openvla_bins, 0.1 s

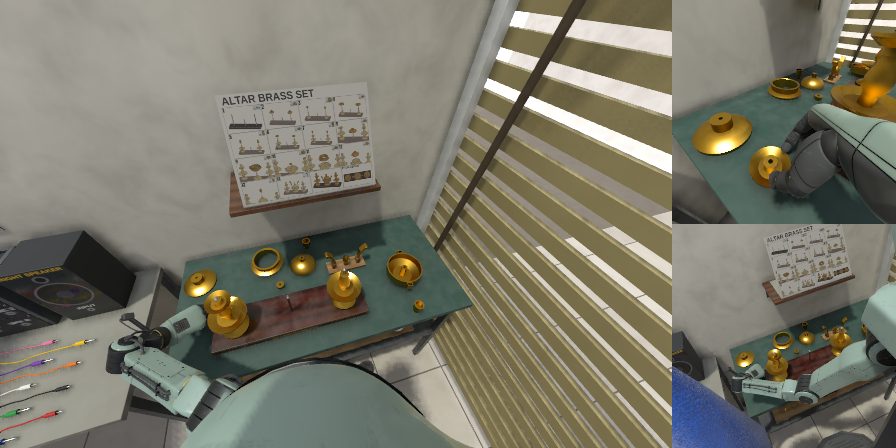R -513 336 869, -29 31 91, 81 -42 40, 21, tips 19 28 149, 20 85 150, 8 53 89, -13 49 80. Base. Head -12 46. Camera 902, 0 -69 -72

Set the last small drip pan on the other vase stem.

126 128 132 128 128 128 36 128 129 128 128 127 128 127 128 129 128 128 128 128 128 128 128 128
